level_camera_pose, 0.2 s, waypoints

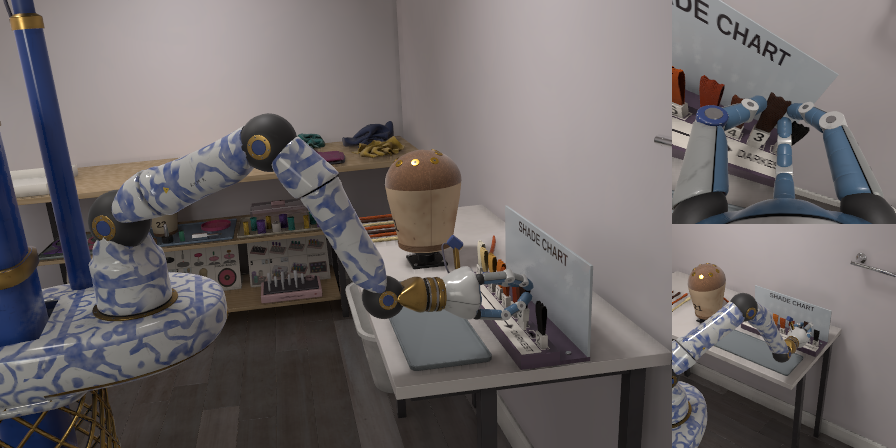R 292 457 1028, 98 9 15, 15 4 -99, 21, tips 0 -31 147, 10 7 147, -10 7 147. Camera 578, -2 29 96, 100 8 0
R573614507598509515515504401021t500500500i500500500m500500500

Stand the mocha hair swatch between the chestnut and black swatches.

R576614507599503515514504401006t500504499i499496499m500498499
